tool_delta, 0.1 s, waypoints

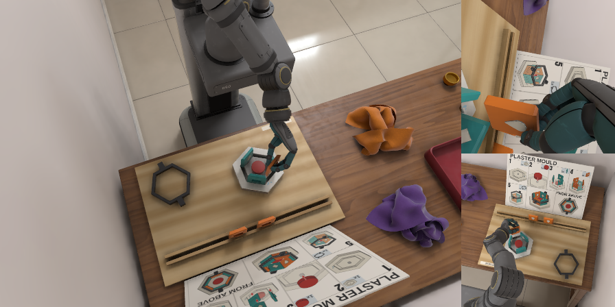R 102 731 293, -45 71 -54, 77 0 -64, 5, tips 12 30 104, 18 47 105, 4 48 105. Base. Camera 870, -1 91 41, 100 1 0

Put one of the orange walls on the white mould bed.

R502501502499499504495t500507498i499495498m500497499 B501500500
